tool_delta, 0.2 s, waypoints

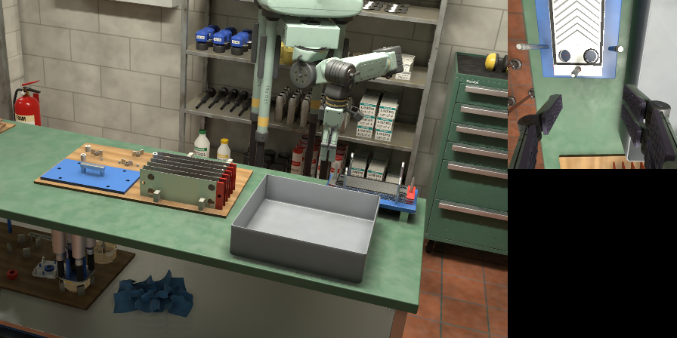R 284 700 1695, 1 100 1, -27 1 -96, 72. Base. Camera 870, 3 42 91, 100 -7 0

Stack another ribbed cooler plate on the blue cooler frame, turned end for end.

R430512500500500499465 B500500500
